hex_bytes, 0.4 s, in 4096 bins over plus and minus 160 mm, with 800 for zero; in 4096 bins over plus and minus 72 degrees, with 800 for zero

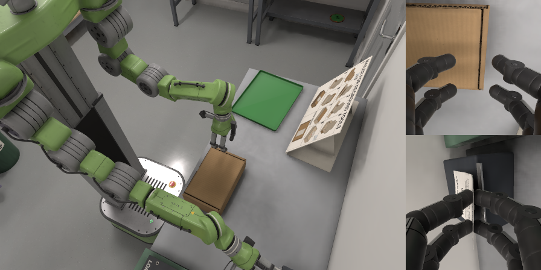R 119 993 125, 68 58 -46, -48 82 32, 0, tips 18 -6 146, 18 6 145, -18 4 146, -18 -7 146. L 1 933 587, 0 100 -8, 48 7 88, 37, tips 19 26 147, 18 -26 147, -18 -26 147, -18 27 146. Base. Camera 1900, -7 83 55, 100 9 0

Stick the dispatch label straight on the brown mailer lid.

7DA74146A800800800FFF8008008008008008008008008008008008006E4A7F87885C83A7FBB60800800800800800800800800800800800800800800800
